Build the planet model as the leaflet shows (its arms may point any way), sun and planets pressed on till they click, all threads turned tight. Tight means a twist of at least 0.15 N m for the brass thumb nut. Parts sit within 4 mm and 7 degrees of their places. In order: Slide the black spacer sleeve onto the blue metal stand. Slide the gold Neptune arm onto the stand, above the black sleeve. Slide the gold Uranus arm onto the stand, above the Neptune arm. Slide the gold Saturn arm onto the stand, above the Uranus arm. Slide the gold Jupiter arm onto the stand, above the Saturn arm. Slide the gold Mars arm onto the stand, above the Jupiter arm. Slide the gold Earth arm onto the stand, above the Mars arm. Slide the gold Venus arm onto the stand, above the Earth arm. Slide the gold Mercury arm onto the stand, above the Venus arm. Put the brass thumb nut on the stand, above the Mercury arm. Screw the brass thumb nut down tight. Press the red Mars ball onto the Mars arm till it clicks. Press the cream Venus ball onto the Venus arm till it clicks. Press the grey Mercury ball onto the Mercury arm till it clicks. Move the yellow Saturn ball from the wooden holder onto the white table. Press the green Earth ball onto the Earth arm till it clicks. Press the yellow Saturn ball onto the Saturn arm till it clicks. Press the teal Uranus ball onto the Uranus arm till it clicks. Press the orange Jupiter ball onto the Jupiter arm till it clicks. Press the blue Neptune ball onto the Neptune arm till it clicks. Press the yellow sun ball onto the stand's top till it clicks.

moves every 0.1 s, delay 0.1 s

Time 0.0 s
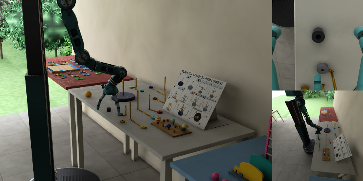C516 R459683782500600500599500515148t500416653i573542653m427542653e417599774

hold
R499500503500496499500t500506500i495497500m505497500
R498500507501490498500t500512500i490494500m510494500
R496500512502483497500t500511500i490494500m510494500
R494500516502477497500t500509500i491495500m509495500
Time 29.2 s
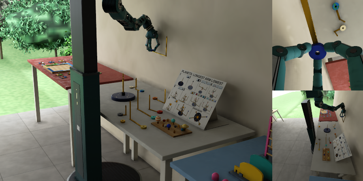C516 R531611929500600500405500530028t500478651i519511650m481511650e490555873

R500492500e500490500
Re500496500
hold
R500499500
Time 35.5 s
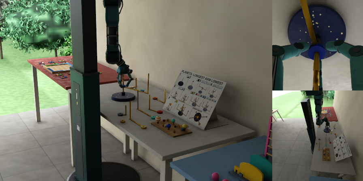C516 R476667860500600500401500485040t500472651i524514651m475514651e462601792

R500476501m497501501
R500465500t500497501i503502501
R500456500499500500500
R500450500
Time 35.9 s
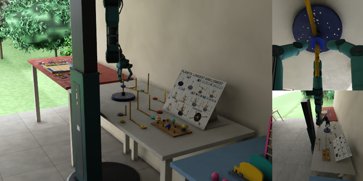C516 R476652860500600500401500485046t500468653i527516652m473516652e462601792

R505449499499501500500
R515452496500503500500
R527461492500505500500
R539473488499506500500
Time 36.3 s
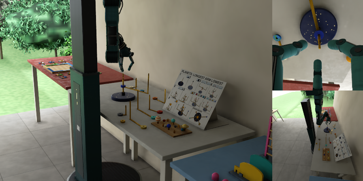C516 R482633858500600500401500489047t500468653i528516652m473516652e462601795

R548485486499506500500
R551494485500507500500
R552499484500507499500
R552500484499508499500
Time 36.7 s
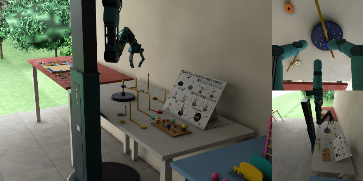C516 R500629852499600500400499497047t500468653i528516652m473516652e461601797

R552500485499508499500
R552501485500508499500
R552501484500509499500
R552500484500509498500
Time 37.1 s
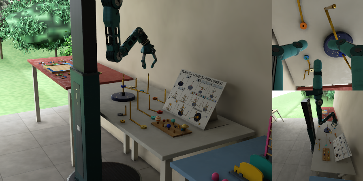C516 R525629844498600500401498511047t500468653i528516652m473516652e466601805

R552500483500509498500
R551501480499510499500
R545500473499510499500
R537500465500510499500
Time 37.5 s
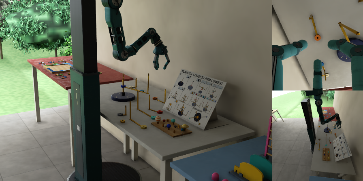C516 R543629836499600499403499523047t500468653i528516652m473516652e475600809

R524501456500510499500
R509500450500510499500
R496500448500511499500
R487500449499511499500
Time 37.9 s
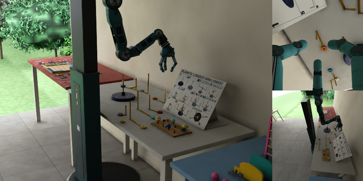C516 R551629814500600501408499539047t500468653i528516652m473516652e477600805

R483500450499510500500
R482500450499510500500
R482500450499510500500
R481501450499510500500
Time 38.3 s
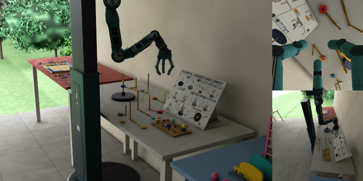C516 R544629795500600500414500551047t500468653i528516652m473516652e471601802

R481501450499509500500
R481500450499509500500
R482504452499509500500
R483513454499509501500
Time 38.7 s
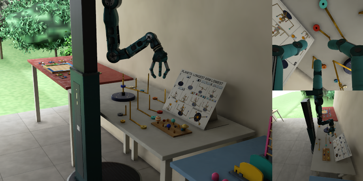C516 R534629771500600500423500564047t500468653i528516652m473516652e464601800

R486525460499509501500
R489537468499509500500
R491546477499508500500
R494550484499507500500
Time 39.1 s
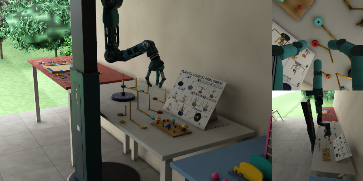C516 R528644757499600500432499573047t500468653i528516652m473516652e461601801

R496552489499507500500
R497553493499506500500
R499551496499505499500
R500546498499505499500
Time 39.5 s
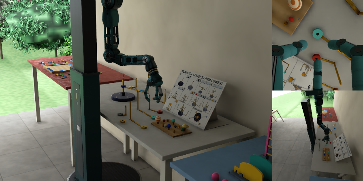C516 R527663754499600500438499579047t500468653i528516652m473516652e461601802

R500538500500504500500
R500527501500502500500
R500516500499501499500
R500507500
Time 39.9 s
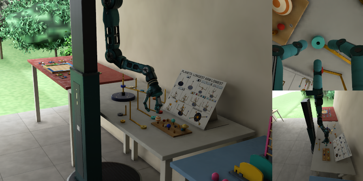C516 R527678753499600500442500582047t500468653i528516652m473516652e463601800

hold
hold
hold
R500507502
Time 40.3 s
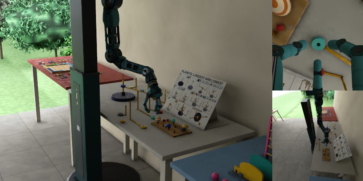C516 R527679753500600500442500582047t500468653i528516652m473516652e463601800

R499514503
R499518502500501500500
R500517501
R500515501
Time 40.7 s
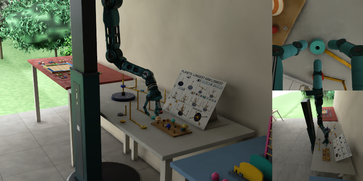C516 R527686754500600500443500582047t500468653i528516652m473516652e465601799

R500512501
R500507500
hold
Rt500499500
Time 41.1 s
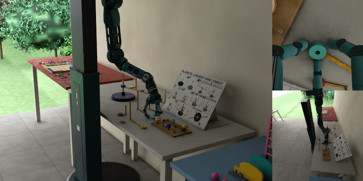C516 R527689754500600500443500582047t500468653i528516652m473516652e466601798

hold
Rt500503500i498499500m502499500
Rt500505500i493496500m507496500
Rt500505500i491495500m508495500
Rt500505500i496498500m504498500
Rt500505500i496498500m504498500
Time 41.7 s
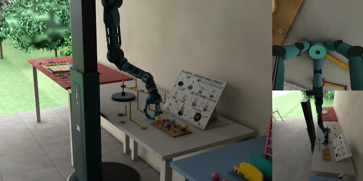C516 R527689754500600500443500582034t500473653i522512653m479512652e466601798

Rt500501500i499499500m501500500
Rt500512495i484491493m515491493
Rt500523488i471483481m529483482
R500499500t500527485i466480476m534481476
R501491500501500500500t500525487i468482478m531482478
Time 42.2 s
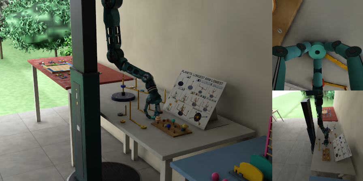C516 R527689754500600500443500582029t500477652i519511652m481511652e466601798

R501481500
R500469500t500524487m531482478
R499459501i468482478
R500452501500501500500
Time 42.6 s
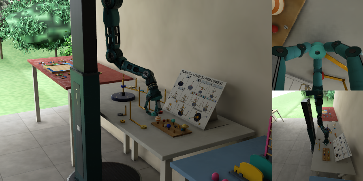C516 R527679754500600500443500582028t500477651i519511652m481511651e462601801

R501448502t500525487i468481477m532482477
R501446503
R501446505
R501447507
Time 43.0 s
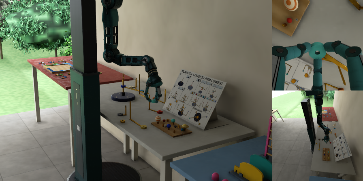C516 R527656755500600500444500583028t500477651i519511651m481511651e459601802

R501447509
R502447512501498501500
R503449516501497501500
R504453524500494501500
